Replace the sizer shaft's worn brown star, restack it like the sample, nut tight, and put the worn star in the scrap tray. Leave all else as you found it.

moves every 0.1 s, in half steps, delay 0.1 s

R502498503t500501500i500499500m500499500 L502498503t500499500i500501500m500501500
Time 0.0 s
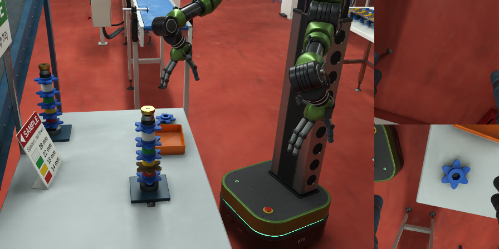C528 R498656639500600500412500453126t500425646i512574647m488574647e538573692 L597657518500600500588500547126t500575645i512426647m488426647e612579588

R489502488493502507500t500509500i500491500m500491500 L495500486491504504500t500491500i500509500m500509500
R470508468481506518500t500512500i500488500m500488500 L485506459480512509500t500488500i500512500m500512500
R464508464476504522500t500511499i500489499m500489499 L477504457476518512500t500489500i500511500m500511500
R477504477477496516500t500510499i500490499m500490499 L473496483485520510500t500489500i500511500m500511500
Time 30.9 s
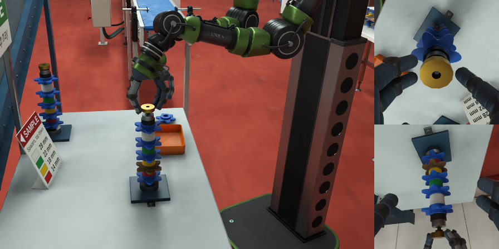C528 R475637558502582443600499503094t500444646i512555647m488555647e555599649 L475629519500600500422500438041t500530646i512472647m488472647e572586551

Lt500495498i500503499m500503499
Lt500490497i500506498m500506498
Lt500484494i500511496m500511496
Li500510497m500511497
Lt500483495i500511498m500512497
L504494502t500484495
L504492502i500510497
L504490502
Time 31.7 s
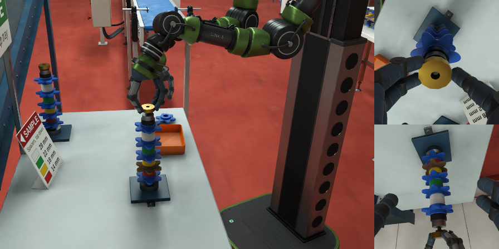C528 R475637558502582443600499503094t500444646i512555647m488555647e555599649 L475630519500600500422500438031t500525645i512478646m488477646e572586551

hold
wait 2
L504496502
hold
hold
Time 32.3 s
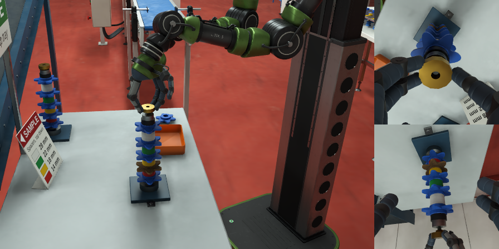C528 R475637558502582443600499503094t500444646i512555647m488555647e556599649 L475630519500600500422500438031t500525645i512478646m488477646e572587551

hold
Lt500486496i500508498m500510498
Lt500494498i500503499m500504499
L504496502t500501500i500499500m500499500
Lt500502500i500498500m500498500
Lt500502500i500497500m500497500
Lt500503500i500496500m500496500
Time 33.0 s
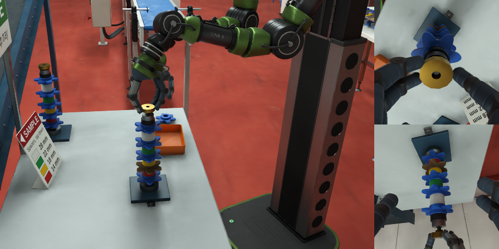C528 R475637558502582443600499503094t500444646i512555647m488555647e555599649 L475629519500600500422500438034t500528645i512477646m488476646e573587551

Lt500510500i500489500m500489500
Lt500519500i500481501m500482500
Lt500524500i500475500m500476500
Lt500526500i500472500m500473500
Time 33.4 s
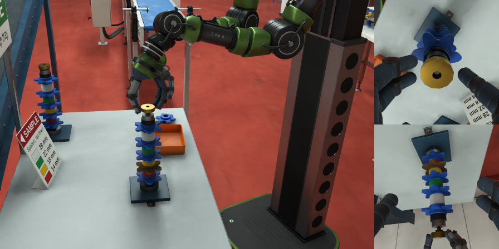C528 R476637558502582443600499503094t500444646i512555647m488555647e555599649 L475629519500600500422500438055t500538645i512466646m488465647e573587551

Lt500517500
hold
hold
hold
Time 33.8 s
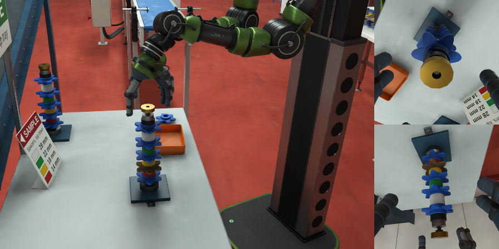C528 R475637558502582443600499503094t500444646i512555647m488555647e555599649 L475629519500600500422500438106t500562646i512440647m488440647e573587551

Li500499500m500499500
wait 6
L508500504
L514500510
L520504515
L523506518
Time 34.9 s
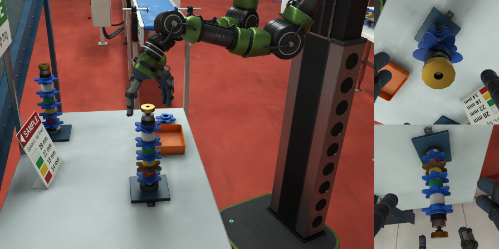C528 R475637558502582443600499503094t500444646i512555647m488555647e555599649 L476630520500600500422500438108t500563646i512438647m488438647e573587551

L523510518
L524510517
L532506512
L545504505
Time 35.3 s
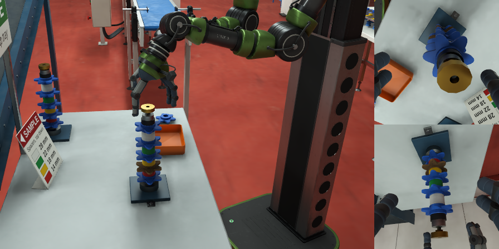C528 R476637558502582443600499503094t500444646i512555647m488555647e555599649 L480631523500600500422500438108t500563646i512438647m488438647e579590553

L552500501
L553500502
L547498511
L540498526
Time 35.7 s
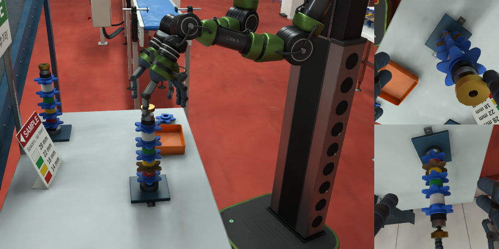C528 R475637558502582443600499503094t500444646i512555647m488555647e555599649 L488632523500600500422500438111t500566645i512438647m488438647e584593554

L524498537t500497501
L508498543
L490498546t500498500
L478498542
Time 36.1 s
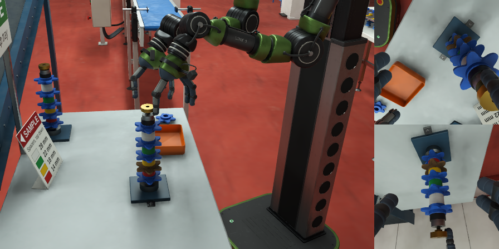C528 R476637558502582443600499503094t500444646i512555647m488555647e555599649 L493632528500600500422500437106t500561646i512438647m488438647e590595556

L467498533t500504499
L459498521t500507499
L454498508t500509498
L454498490t500511498
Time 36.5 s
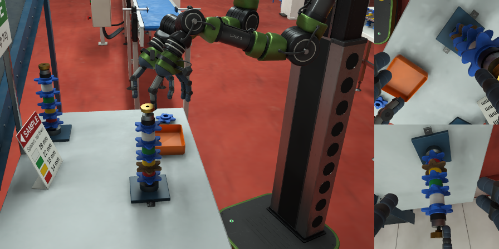C528 R476637558502582443600499503094t500444646i512555647m488555647e555599649 L489632535500600500422500437101t500556647i512438647m488438647e586594558

L465498471t500511497
L479498459t500509498
L497498453t500505498
L509498457
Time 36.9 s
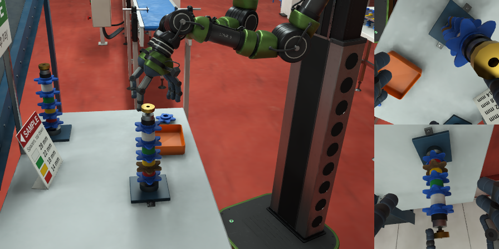C528 R475637558502582443600499503094t500444646i512555647m488555647e555599649 L482632532500600500421500438112t500567644i512438647m488438647e580591556

L503496462t500499500
L483496465t500497501
L464490466t500495502
L457486466
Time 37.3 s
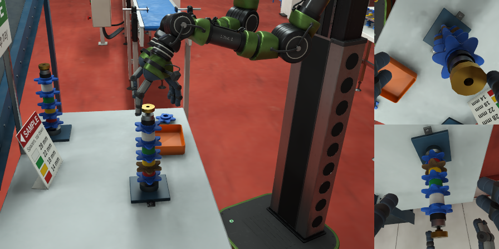C528 R476637558502582443600499503094t500444646i512555647m488555647e555599649 L482631524500600500422500438113t500568644i512438647m488438647e579590554

L467484474t500497501
hold
hold
hold
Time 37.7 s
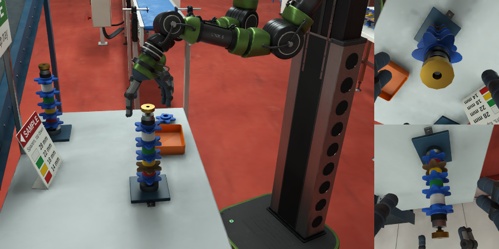C528 R475637558502582443600499503094t500444646i512555647m488555647e555599649 L475630519500600500422500438109t500564645i512438647m488438647e573587551

hold
Lt500497500i500502500m500502500
Lt500489500i500511500m500510500
Lt500488500i500512500m500511500
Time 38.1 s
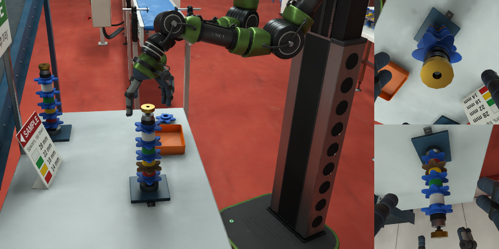C528 R476637558502582443600499503094t500444646i512555647m488555647e555599649 L476629519500600500422500438108t500563645i512438647m488438647e573587551

Lt500488500i500512500m500511500
Lt500488500i500512500m500511500
Lt500488500i500512500m500511500
Lt500488500i500512500m500512500
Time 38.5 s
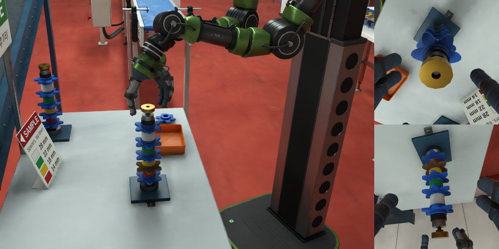C528 R475637558502582443600499503094t500444646i512555647m488555647e555599649 L475629519500600500422500438079t500548646i512453647m488452647e573587551

Lt500488500i500512500m500512500
Lt500488500i500512500m500512500
Lt500488500i500512500m500512500
Lt500488500i500512500m500512500
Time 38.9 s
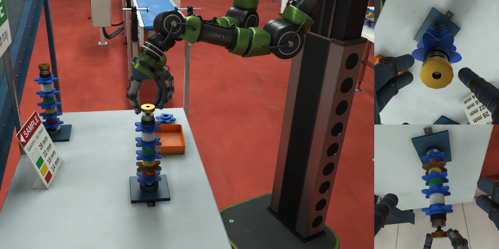C528 R476637558502582443600499503094t500444646i512555647m488555647e555599649 L476629519500600500422500438049t500533646i512468647m488466647e573587551

Lt500498500i500501500m500502500
Lt500496498i500502499m500502499
Lt500490496i500505498m500505498
Lt500484494i500511496m500510496
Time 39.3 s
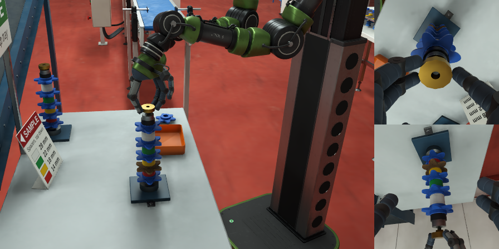C528 R475637558502582443600499503094t500444646i512555647m488555647e555599649 L475629519500600500422500438035t500527646i512475647m488474647e573587551

Li500509497m500509497
Lt500484495i500510497m500511497
hold
hold
L502494503
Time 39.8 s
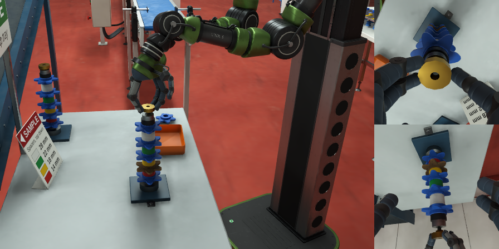C528 R475637558502582443600499503094t500444646i512555647m488555647e555599649 L475630519500600500422500438031t500524644i512477645m488476646e573587551

L502492503
hold
L504494502
hold
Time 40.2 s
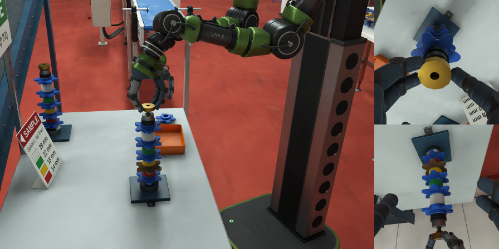C528 R475637558502582443600499503094t500444646i512555647m488555647e555599649 L475629519500600500422500438031t500524644i512477645m488476646e572586551

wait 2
Rt500506500i500493500m500493500 L502482503
Rt500511500i500488500m500488500 L506468501
Rt500503500i500499500m500499500 L511454492500498500500
R502496499t500509500i500493500m500493500 L526452477500496500500
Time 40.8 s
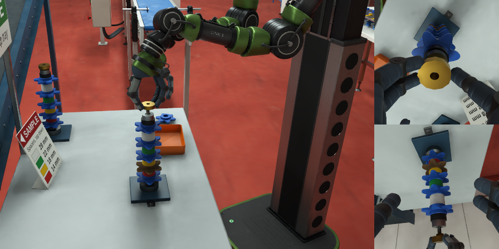C528 R475637558502582443600499503083t500449646i512549647m488549647e555599649 L475627519500600500422500438031t500524644i512477646m488475646e572586551

R498486487506498501500t500503500i500496500m500496500 L547466452500492500500
R491472470511494502500t500504500 L567488431500490500500
R484452445521490502500t500509499i500493500m500493500 L579508418500486500500
R479438427528488505500t500520497i500485499m500485499 L581526417500486500500
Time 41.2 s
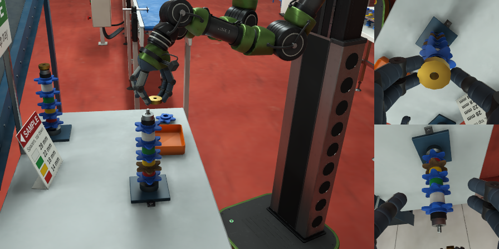C528 R474634555503584446600500505071t500456646i512544647m488544647e551597644 L484621510500600500425500434031t500524644i512477646m488475646e578589548

R483438409533486506500t500499500i500501500m500501500 L572552428500484500500
R489448400536484506500i500505500m500505500 L556580444500484500500
R503470393538484505500t500489501 L541602461499484498500
R514490390538484505500 L531610471499486498500
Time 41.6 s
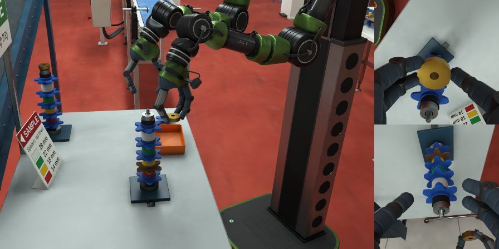C528 R471626542504592462599501513062t500461645i512540647m488540647e542592630 L495629499500600500431500428031t500524644i512477646m488475646e584592547

R521508400533486506500i500501500m500501500 L526614477500486500500
R522516416528488505500 L524616478500486500500
R517528444517492503500 L525618480498486501500
R510536469 L525616480498486501500
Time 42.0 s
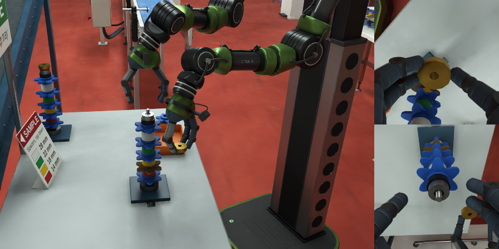C528 R474626524504598483598500522069t500456646i512543646m488543646e535580610 L499650493501600500438501422031t500524644i512477646m488475646e588593547

R505542489 L525612483498486501500
R503538500 L522606482498486501500
R502524503 L518588487500488500500
R501512504 L514564488500492500500
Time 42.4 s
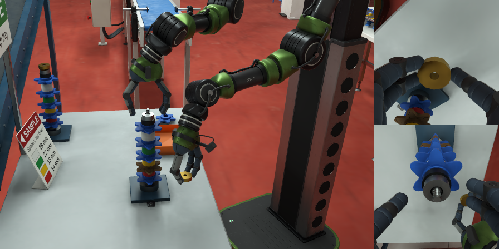C528 R475634519504599486597500524069t500456646i512543646m488543646e535576606 L504673489500600500446500416031t500524644i512477646m488475646e586592544

L508536494
hold
hold
L502496503498500501500
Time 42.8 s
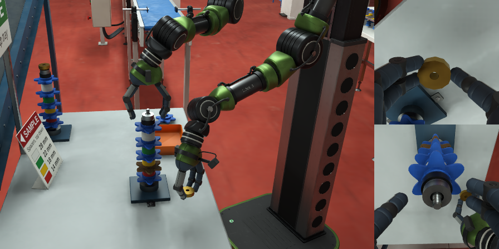C528 R475635519503599486597500524069t500456646i512543646m488543646e535576606 L505680488500600501448501415031t500524644i512477646m488475646e584591543

hold
hold
hold
hold
L500496503
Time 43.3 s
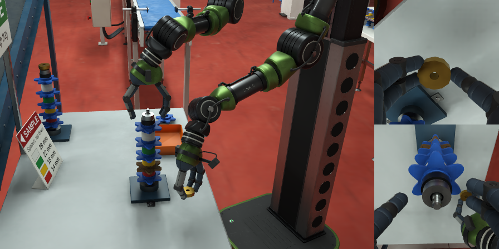C528 R475635519503599486597500524069t500456646i512543646m488543646e535576606 L505680488500600500448500415031t500524644i512477646m488475646e584591543

R500496503
hold
L500496503
hold
hold
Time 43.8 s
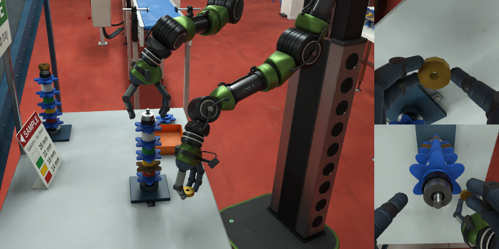C528 R475635519503599486597500524069t500456646i512543646m488543646e535576606 L505680488500600500448500415031t500524644i512477646m488475646e584591543

hold
R502500506501500502500
R501500509
hold
hold
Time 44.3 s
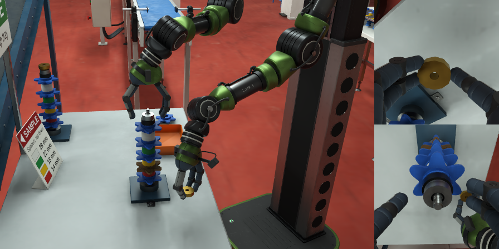C528 R475635520503599487597500524069t500456646i512543646m488543646e535577606 L505680488500600500448500415031t500524644i512477646m488475646e584591543

hold
hold
Rt500508500i500492500m500492500
Rt500512500i500488500m500488500
Rt500512500i500488500m500488500
